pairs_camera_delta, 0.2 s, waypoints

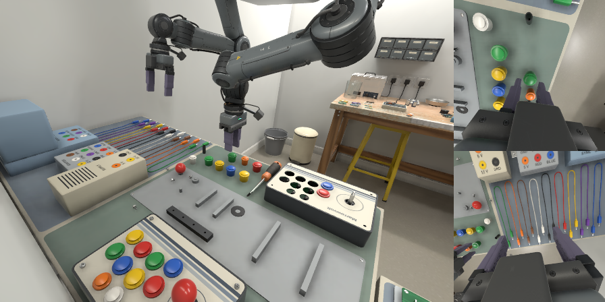R -251 -225 765, -14 93 35, -80 -31 51, 94. L 19 -20 746, -4 88 48, 61 -36 71, 33. Base. Camera 400, 4 -88 -48

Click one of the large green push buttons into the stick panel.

R: position x=+0 y=+1 z=+0 rotation rx=+0.0 ry=+0.0 rz=+0.0 | L: position x=+0 y=+0 z=-1 rotation rx=+0.0 ry=+0.0 rz=+0.1 | base forward=+0 left=+0 turn_left=+0.0
